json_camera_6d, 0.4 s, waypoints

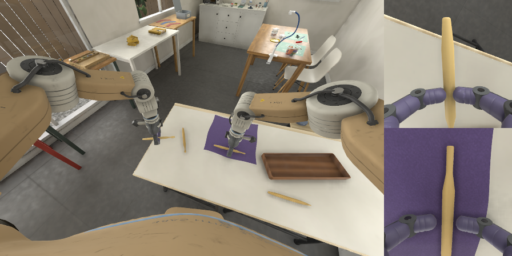R 190 112 675, 0 62 78, -31 74 -59, 21, tips 0 -21 130, 0 17 130. L -164 55 657, 0 63 78, -9 -78 62, 7, tips 0 14 130, 0 -10 130. Base. Camera 599, 0 -62 -78
{"right": {"position": [0.190, 0.112, 0.675], "rotation": [0.950, 0.241, -0.198, -0.312, 0.743, -0.592], "gripper": 0.021, "thumb": [0.000, -0.021, 0.130], "index": [0.000, 0.017, 0.130]}, "left": {"position": [-0.164, 0.055, 0.657], "rotation": [-0.996, 0.069, -0.053, -0.087, -0.777, 0.623], "gripper": 0.007, "thumb": [0.000, 0.014, 0.130], "index": [0.000, -0.010, 0.130]}, "base": [0.000, 0.000, 0.000]}

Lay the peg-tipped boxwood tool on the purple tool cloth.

{"right": {"position": [0.189, 0.089, 0.645], "rotation": [0.951, 0.238, -0.195, -0.308, 0.745, -0.592], "gripper": 0.027, "thumb": [0.000, -0.022, 0.130], "index": [0.000, 0.021, 0.130]}, "left": {"position": [-0.164, 0.055, 0.657], "rotation": [-0.996, 0.069, -0.052, -0.087, -0.778, 0.622], "gripper": 0.000, "thumb": [0.000, 0.009, 0.127], "index": [0.000, -0.004, 0.128]}, "base": [0.000, 0.000, 0.000]}
